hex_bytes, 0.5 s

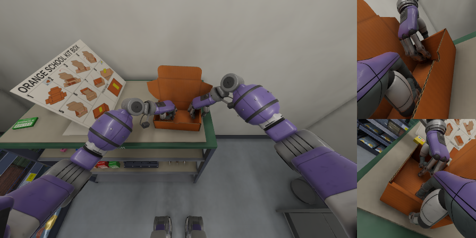R 99 468 383, 0 100 0, -99 0 11, 19, tips 15 33 123, 21 66 125, 4 68 125, -13 67 121. L -28 481 387, 28 95 16, -82 32 -47, 0, tips 21 -44 80, 19 -40 121, 6 -44 75, -10 -40 66. Base. Head 0 52. Camera 1384, 0 79 62, 100 0 0

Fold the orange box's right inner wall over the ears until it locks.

8007FC7F1800800800F768008387E77FB7D67F180C7E27F380A7ED7FC800800800800800800FFF8008008007FF8137FE800800800800800800800800800800800
